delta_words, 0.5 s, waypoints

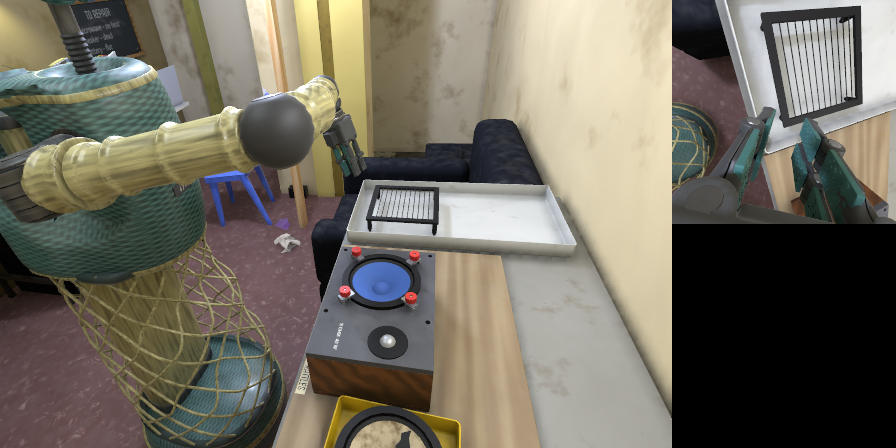R 12 487 1023, 30 95 -8, 72 -28 -64, 31. Base. Camera 1551, -5 56 83, 100 8 0

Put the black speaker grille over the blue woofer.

R right 28 down 68 away 53 tipnear 9 ccw 25 tipright 1 open 1 B500500500
